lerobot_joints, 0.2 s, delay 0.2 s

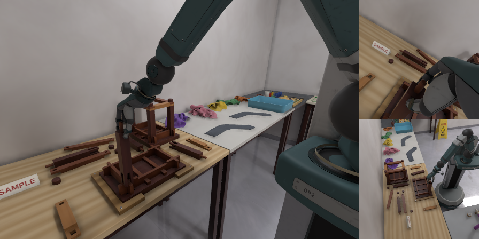R joints 60 22 117 1 25, 360 -471 1045, 28 4 -96, 17 -99 1, 15, tips 16 27 124, 16 69 125, 7 45 63. Torso joints 701. Base. Camera 490 53 1267, -52 -79 -33, -83 55 0
{"j1.pos": 60.4, "j2.pos": 22.5, "j3.pos": 116.6, "j4.pos": 0.6, "j5.pos": 25.4, "grip.pos": 15, "thumb_x.pos": 15.6, "thumb_y.pos": 27.0, "thumb_z.pos": 124.2, "index_x.pos": 15.7, "index_y.pos": 68.8, "index_z.pos": 125.2, "middle_x.pos": 6.7, "middle_y.pos": 44.8, "middle_z.pos": 62.8, "t1.pos": 700.7, "forward.pos": 0.0, "left.pos": 0.0, "turn_left.pos": 0.0}

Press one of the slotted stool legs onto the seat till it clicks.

{"j1.pos": 60.1, "j2.pos": 23.7, "j3.pos": 117.2, "j4.pos": -1.3, "j5.pos": 25.7, "grip.pos": 0, "thumb_x.pos": 16.9, "thumb_y.pos": 39.1, "thumb_z.pos": 121.1, "index_x.pos": 17.3, "index_y.pos": 56.6, "index_z.pos": 122.2, "middle_x.pos": 6.7, "middle_y.pos": 44.9, "middle_z.pos": 62.9, "t1.pos": 700.7, "forward.pos": 0.0, "left.pos": 0.0, "turn_left.pos": 0.0}
